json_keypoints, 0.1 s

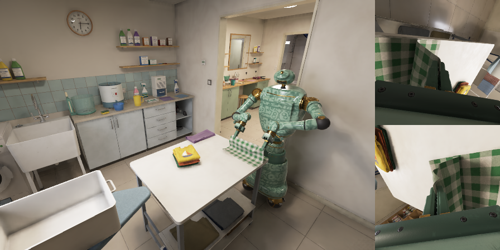R 554 -121 917, 62 0 -79, -79 -1 -62, 2. L 556 149 919, 63 -1 -78, 78 1 63, 2. Base. Camera 1729 707 1637, -56 -73 -40, -79 62 -2
{"right": {"points": [480.4, -121.0, 1011.5, 563.1, -121.1, 923.9, 545.8, -121.4, 910.3]}, "left": {"points": [480.7, 149.9, 1012.6, 564.8, 148.7, 926.3, 547.5, 148.6, 912.4]}, "base": [0.0, 0.0, 0.000]}

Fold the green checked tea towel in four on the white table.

{"right": {"points": [502.6, -120.7, 1034.0, 585.5, -120.9, 946.5, 568.4, -121.2, 933.0]}, "left": {"points": [502.7, 150.4, 1034.8, 586.5, 149.0, 948.4, 570.0, 148.9, 935.0]}, "base": [0.2, 0.0, 0.000]}
